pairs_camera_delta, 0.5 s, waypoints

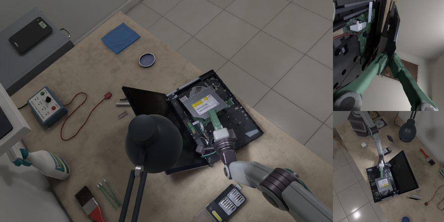R 166 11 841, -18 -79 58, -24 -54 -81, 0. Camera 1590, -17 -42 -89

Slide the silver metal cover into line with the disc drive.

position x=+1 y=+2 z=+3 rotation rx=+0.0 ry=+0.7 rz=-0.4
